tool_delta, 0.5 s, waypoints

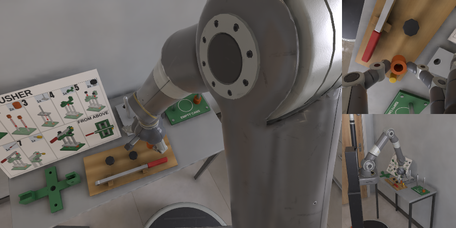R -30 728 284, 0 100 0, -73 0 68, 29, tips 0 -28 176, 30 112 168, 0 24 178, -30 112 167. Base. Camera 804, 6 87 49, 100 -7 0

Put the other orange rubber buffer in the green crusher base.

R504492486500500500485t500503500i500505496m500495499r500504496 B500500500
